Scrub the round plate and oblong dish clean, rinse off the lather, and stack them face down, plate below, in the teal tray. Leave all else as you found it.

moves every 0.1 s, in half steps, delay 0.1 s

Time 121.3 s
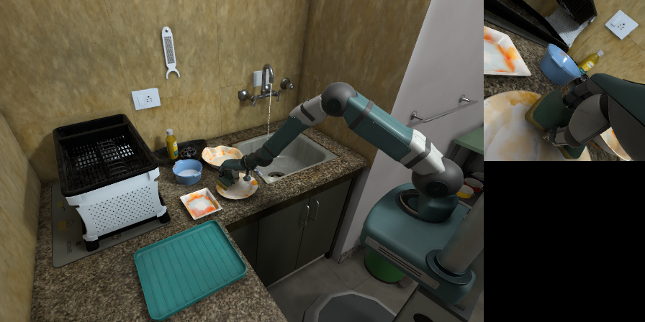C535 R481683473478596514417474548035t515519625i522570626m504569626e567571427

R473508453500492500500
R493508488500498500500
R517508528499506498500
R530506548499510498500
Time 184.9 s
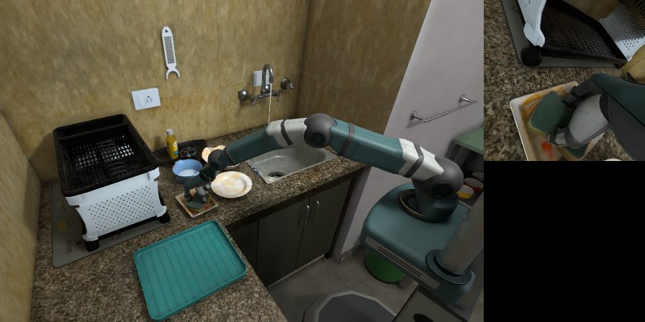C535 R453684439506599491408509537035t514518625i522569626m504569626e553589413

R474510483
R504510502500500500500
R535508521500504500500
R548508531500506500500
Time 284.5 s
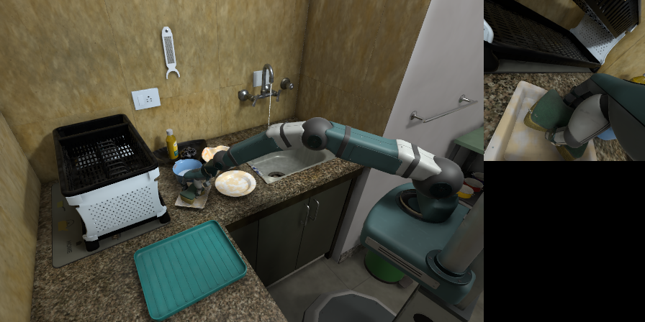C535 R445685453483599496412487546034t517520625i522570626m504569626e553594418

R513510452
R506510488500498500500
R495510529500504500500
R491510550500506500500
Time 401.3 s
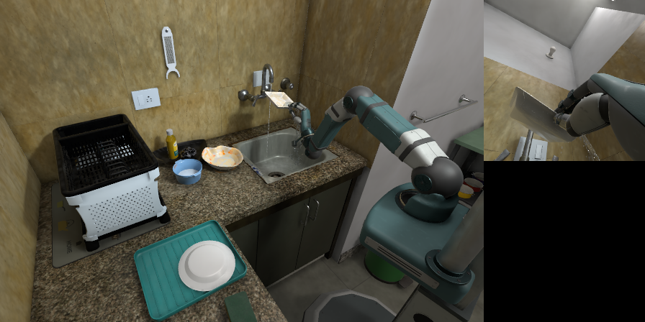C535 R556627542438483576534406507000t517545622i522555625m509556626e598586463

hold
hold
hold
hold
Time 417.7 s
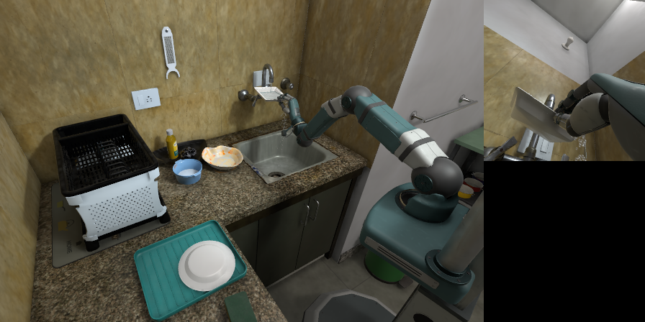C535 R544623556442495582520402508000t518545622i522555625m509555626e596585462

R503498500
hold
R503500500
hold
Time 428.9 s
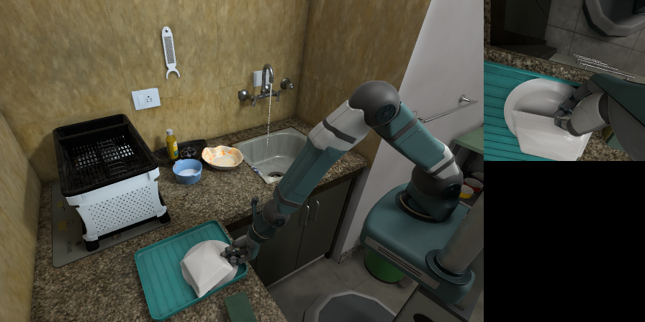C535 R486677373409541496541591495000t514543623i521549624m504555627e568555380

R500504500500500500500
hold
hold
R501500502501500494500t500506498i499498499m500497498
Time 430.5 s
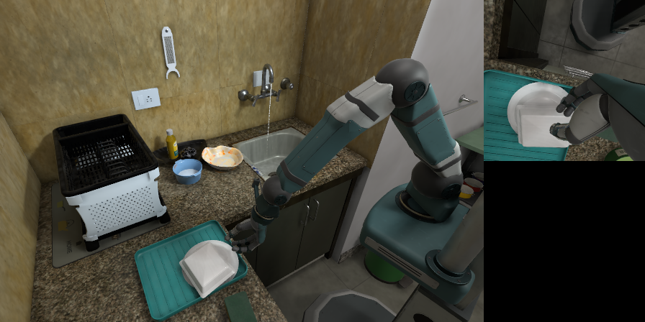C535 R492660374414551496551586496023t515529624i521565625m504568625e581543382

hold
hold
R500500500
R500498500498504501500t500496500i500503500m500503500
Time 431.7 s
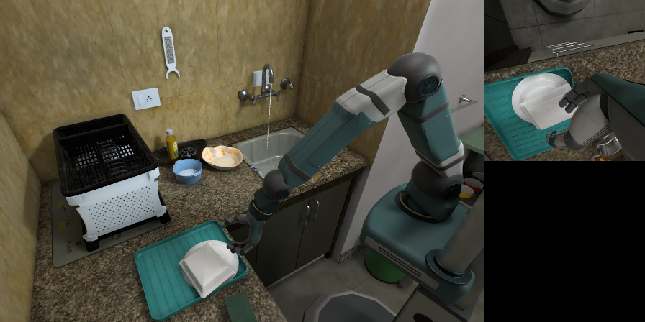C535 R488653372417550525535581453047t515516624i521578625m504578625e584541380

R486494488473546501500t501496500i500504500m500504500
R484496490473544501500t500495500i500505500m500505500
R484498490474544500500t500495500i500504500m500504500
R484500490473542498500t500495500i500505500m500504500
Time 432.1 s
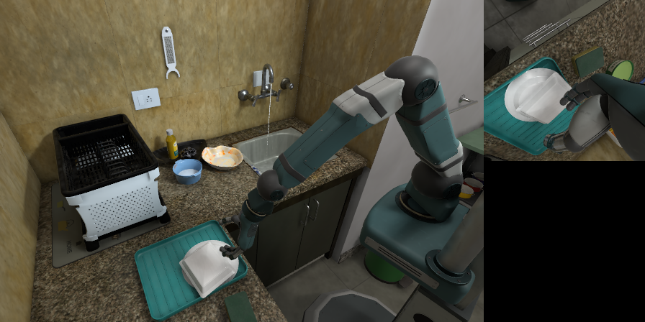C535 R486652371428556541514570430057t515511624i521583625m504583625e582543379

R484502490475542497500t500495500i500505500m500505500
R485504491476540499500t500496500i500505500m500505500
R487506493478540497500t500495500i500505500m500505500
R485506494476538496500t500495500i500504500m500505500
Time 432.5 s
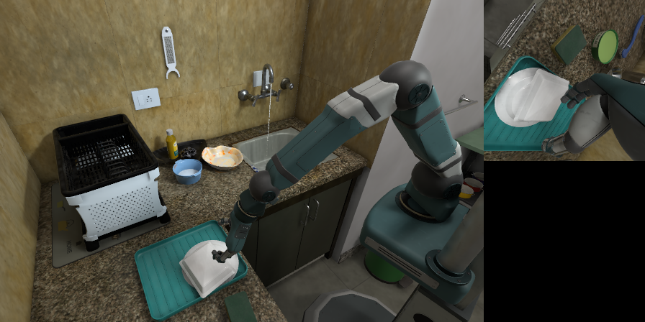C535 R483653369443565550491556417069t515505624i521589625m504589625e579545379

R484508492476538496500t500495500i500504500m500505500
R484510492479538496500t500495500i500504500m500504500
R485510494479536496500t500495500i500505500m500505500
R485510494479536496500t500495500i500505500m500505500
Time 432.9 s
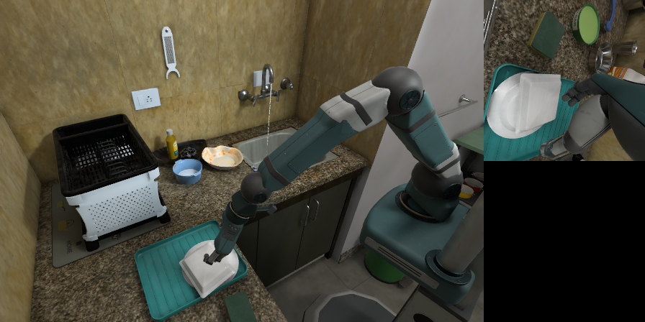C535 R480655368460575552468542415080t515499624i521594626m504595625e576548378

R485510494479536496500t500495500i500505500m500505500
R485512494479536496500t500496500i500504500m500505500
R485512494479536496500t500496500i500504500m500504500
R486512496478538495500t500496499i500504499m500505500
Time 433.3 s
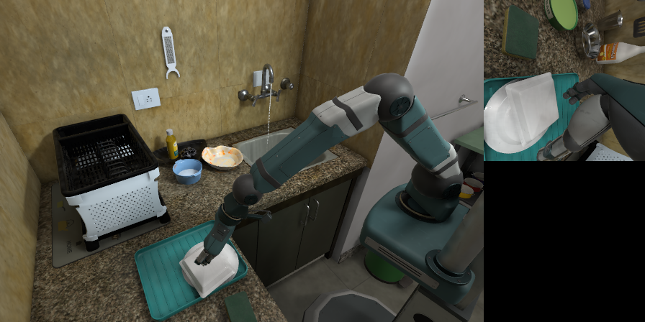C535 R477657367476584548447531421093t515493624i522601625m504600625e572551378

R486512496479538493500t500496499i500503499m500505500
R486510496481534495500m500503500
R490506497489520499500
R497502500496508501500
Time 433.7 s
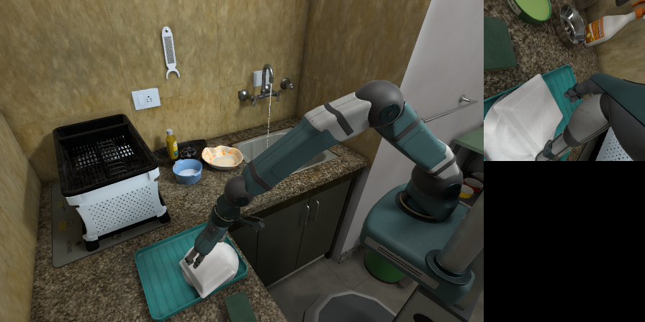C535 R475660365492592539428523434096t515488623i522604625m504606625e569554378

hold
hold
Ri500502499
Rt501497499i500506498m500502499
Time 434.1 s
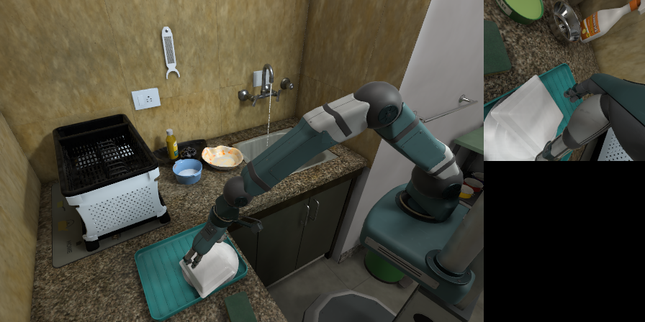C535 R474661365494592538426521436096t515488623i522604625m504606625e569555378

Rt499489495i500515493m500509495
Rt499482489i500522487m500517489
Rt502480486i499520486m500518487
Rt501485488i500516488
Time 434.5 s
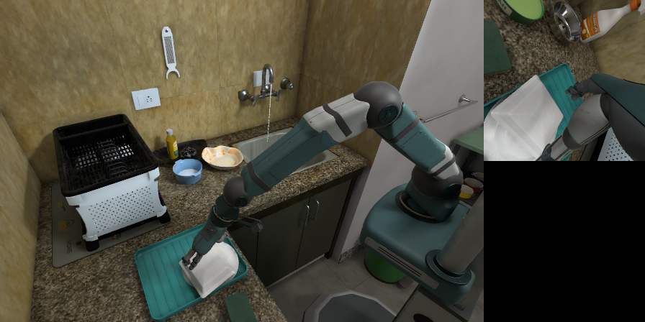C535 R474661365493592538426521436096t514478619i521614620m504614621e569555378

Rt499492492i500510490m500510492
Ri500504494
hold
Rt501500499
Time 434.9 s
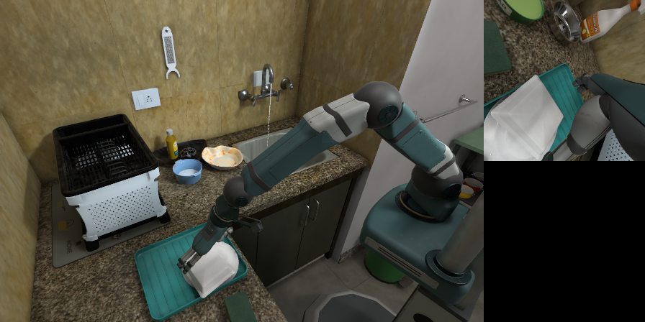C535 R474661365493592538426521436096t514464607i521630608m504629609e569555378

R500504500t501501501i500498502m500499501
R497514500500500503500t501506505i500494504m500496502
R494524499499500508500t500504505i500495505m500495505
R494528499499500508500t500504504
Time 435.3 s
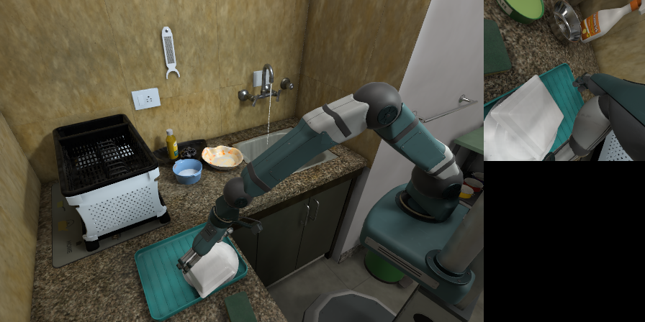C535 R474662365493592538426520436096t515465607i521628608m504629609e568555378

R494526499499500508500t500502503i500497503m500496504
R494526499499498508500t500503502i500496503m500496503
R496526501501498507500t500503502i500495504m500494504
R494526499499500508500t500503501i500496503
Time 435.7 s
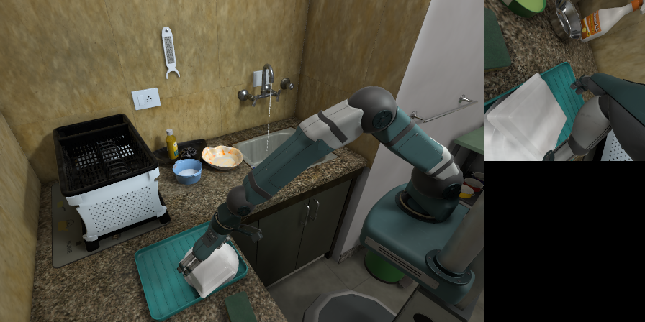C535 R473668365487592537425515435096t515470612i521623613m504624614e566558378

R494526499499500508500t500503502i500495504m500495504
R494528499498500507500i500496503m500496503
R496522501499500506500
R497510500t500501501
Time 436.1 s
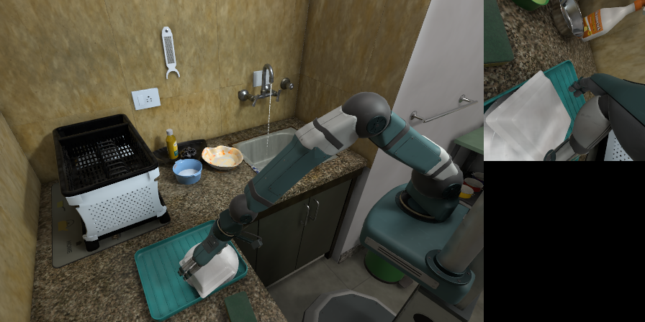C535 R471673365482591536425511435096t515473615i521618617m504618619e564561377

Rt500503502
Rt500504502
Ri500496501m500498500
R501506502t500501501i500498501m500498501
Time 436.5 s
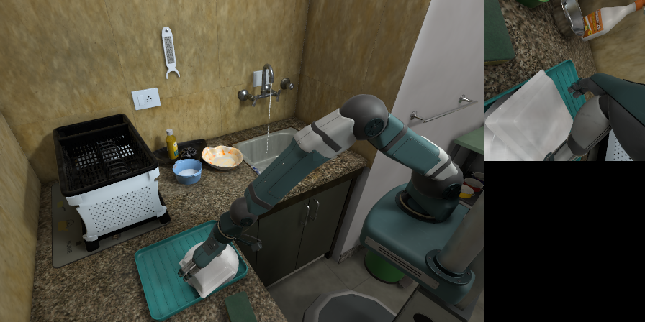C535 R471675365480591536425510435096t515476617i521616618m504616619e563561377

R501514502t500504502i500497502
R501522502t500511504i500493503m500496501
R503526500t500503502i500498502m500498502
R503522500t500509503i500494502m500496501
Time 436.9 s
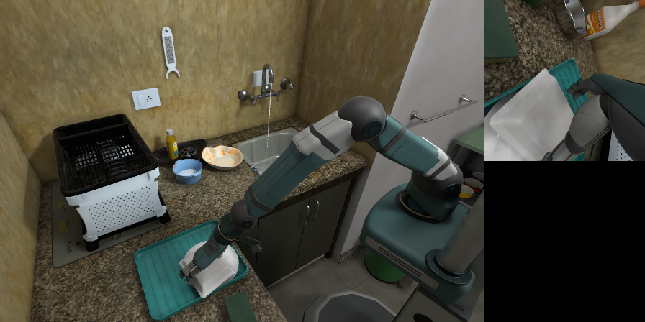C535 R471677365481591536425510435096t515481619i521612620m504614620e562563377

Rt501496499i501502500m500500501
Rt500498499
Rt501496499
hold
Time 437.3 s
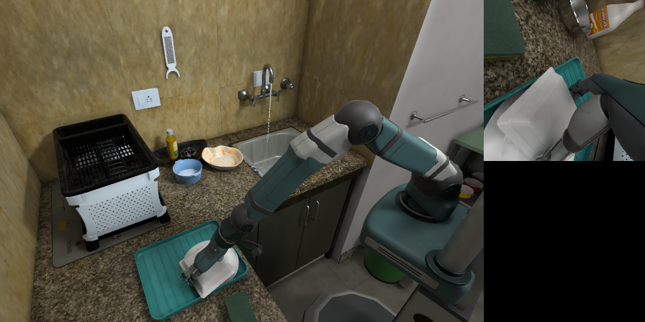C535 R471680365480591536425510435096t515483620i521611621m504612622e561564377

Rt500509504i500489504m500490503
Rt500511504i500487504m500488503
Rt500511504m500489503
Rt500497499i500503499m500492502
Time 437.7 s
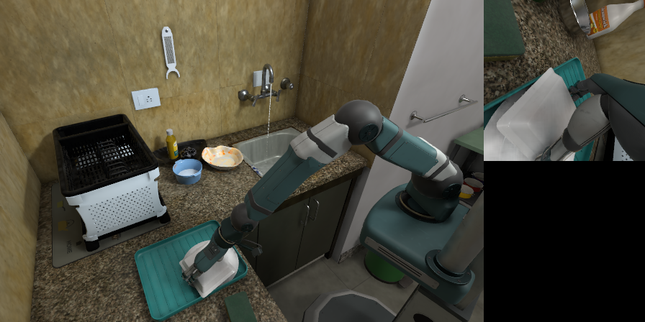C535 R471680365480591536425509435096t515486622i521606623m504605624e561564377

Rt501501500i500502500m500498501
Rt501505501i500499500
Rt501507502i500496501m500499500
Ri500497501m500498500
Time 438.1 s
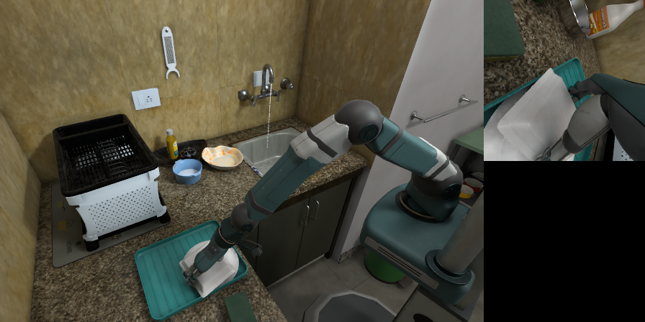C535 R471680365480591536425509435096t515485621i521607623m504601625e561564377

hold
hold
hold
R498492501
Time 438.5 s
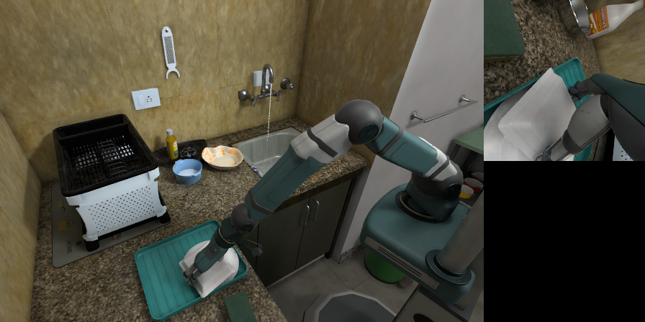C535 R471680365480591536425509435096t514487622i521606624m504601625e561564377

R500480503
R503478508500502503500t500508503i500493503m500491500
R508482517497504505500t500508503i500493502m500494500
R509488521496506508500t500509503i500491502
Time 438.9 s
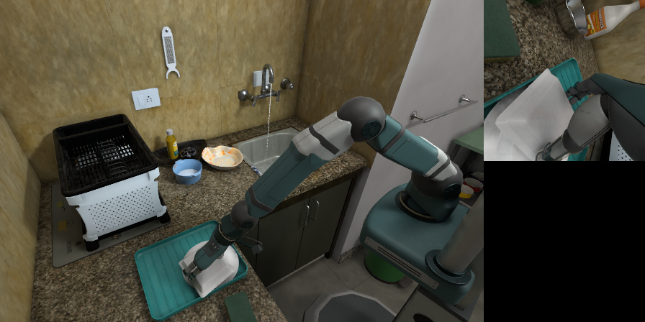C535 R471677365480591536424509435095t515491624i521604625m504598625e563562378

R510494525496508508500t500508502m500499500
R510498525496508508500t500503500i500498500
R510498525496506508500t500502500i500499500
R506500518498504507500t500501500i500499500
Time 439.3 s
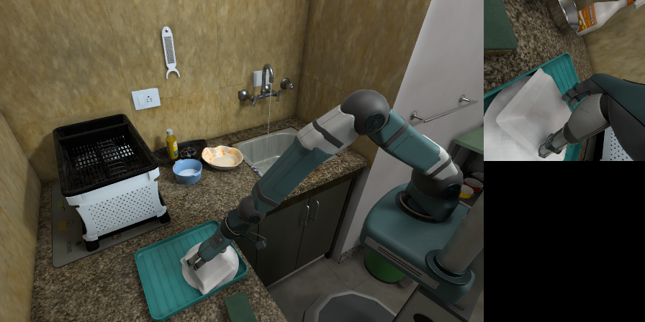C535 R473675370477591535421503439079t515500626i521595626m504594625e564559380

Rt500503500i500498500m500499500
R500500500500500500500t500493498i500503499m500503500
R500500500t500497499i500501500m500501500
Rt500495498i500502499m500503500
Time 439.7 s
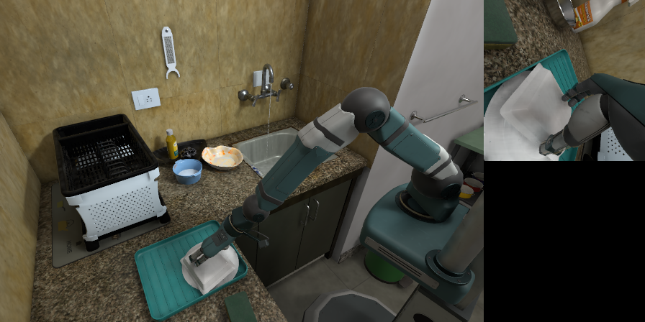C535 R474675372475590534419500441078t515501626i521594626m504594625e565559381

hold
hold
hold
hold
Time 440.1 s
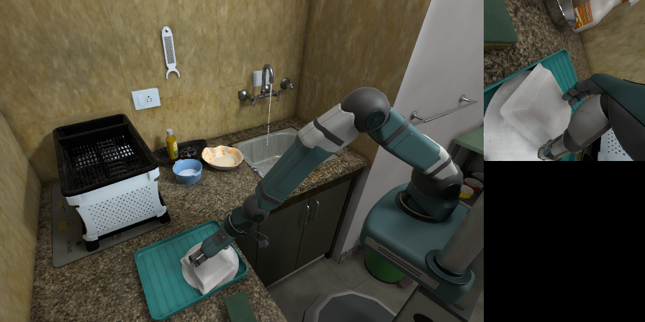C535 R474675372475590534419500441084t515497624i521596625m504596625e565559381

hold
hold
hold
hold
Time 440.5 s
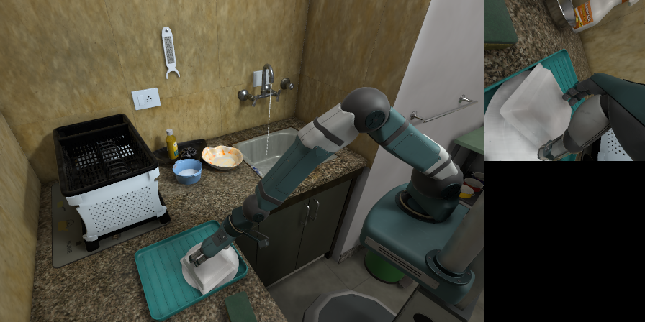C535 R474675372475590534419500441085t515496624i521596625m504597625e565559381

hold
hold
hold
hold
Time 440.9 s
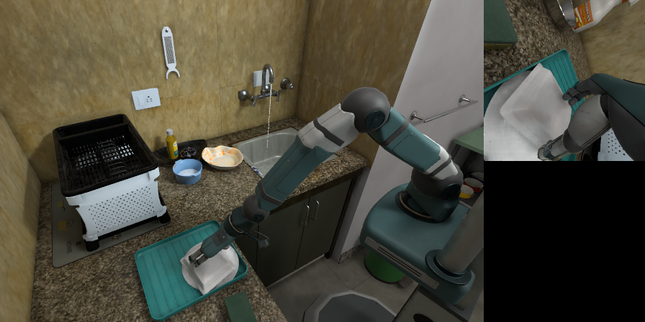C535 R474675372475590534419500441085t515496624i521596625m504597625e565559381

hold
hold
hold
hold
